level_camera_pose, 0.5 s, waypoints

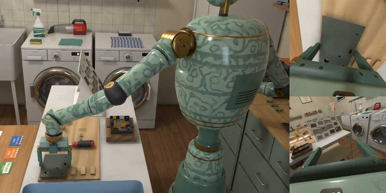R 376 714 1834, -93 14 35, 35 1 94, 110. L -328 883 1198, -1 100 -1, 99 1 13, 108. Base. Camera 910, 3 41 91, 100 -6 0
R594679708407514535535501594110 L418721550499600499599501513108 B500500500

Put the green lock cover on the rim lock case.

L420715552497600502599503513096
